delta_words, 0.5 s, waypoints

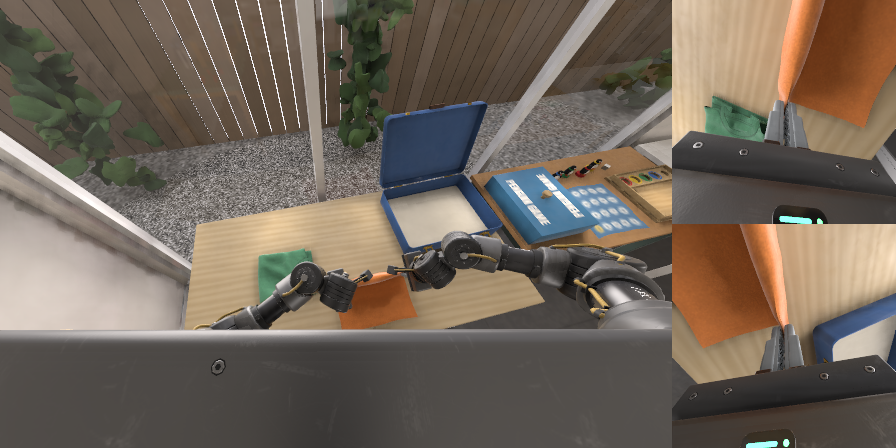R 233 733 265, -6 95 31, -21 -32 92, 4. L 13 730 211, 3 95 32, 24 31 -92, 4. Base. Head 0 58. Camera 840, 0 85 53, 100 0 0

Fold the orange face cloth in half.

R right 10 down 12 near 47 tipaway 9 tipleft 1 close 1 L right 11 down 12 near 46 tipaway 8 tipright 1 close 4 B500500500
